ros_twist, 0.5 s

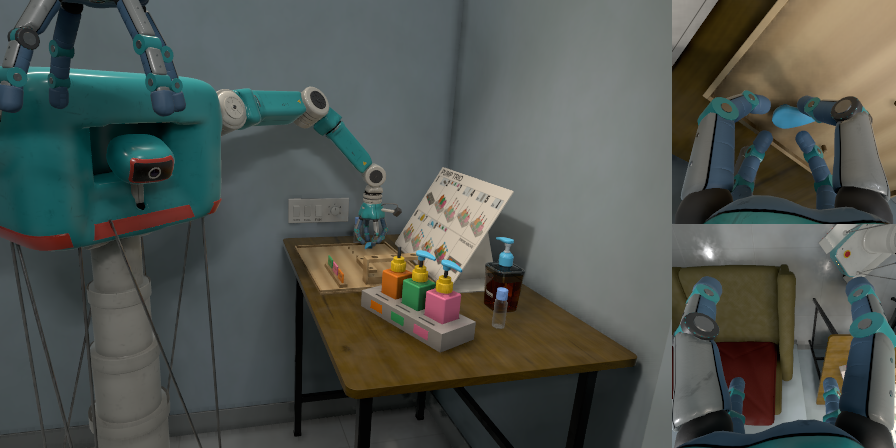R 513 -319 1216, 0 0 -100, 0 100 0, 126, tips 0 -73 123, 72 0 123, 0 72 123, -72 0 123. L 216 747 782, 1 0 -100, 75 -67 1, 37, tips 0 25 123, 25 0 123, 0 -25 123, -26 0 123. Base. Camera 895 -562 1222, -51 82 -26, 84 53 3

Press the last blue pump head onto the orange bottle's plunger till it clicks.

right_twist: {linear: {x: 0.000, y: 0.000, z: 0.000}, angular: {x: 0.00, y: 0.00, z: 0.00}}
right_gripper: {position: 0.126}
right_thumb: {thumb_x: 0.000, thumb_y: 0.000, thumb_z: 0.000}
right_index: {index_x: 0.000, index_y: 0.000, index_z: 0.000}
right_middle: {middle_x: 0.000, middle_y: 0.000, middle_z: 0.000}
right_ring: {ring_x: 0.000, ring_y: 0.000, ring_z: 0.000}
left_twist: {linear: {x: 0.001, y: -0.002, z: -0.012}, angular: {x: 0.00, y: 0.00, z: 0.02}}
left_gripper: {position: 0.028}
left_thumb: {thumb_x: 0.000, thumb_y: -0.010, thumb_z: -0.001}
left_index: {index_x: -0.009, index_y: 0.000, index_z: 0.000}
left_middle: {middle_x: 0.000, middle_y: 0.011, middle_z: 0.000}
left_ring: {ring_x: 0.009, ring_y: 0.000, ring_z: 0.000}
cmd_vel: {linear: {x: 0.000, y: 0.000}, angular: {z: 0.000}}
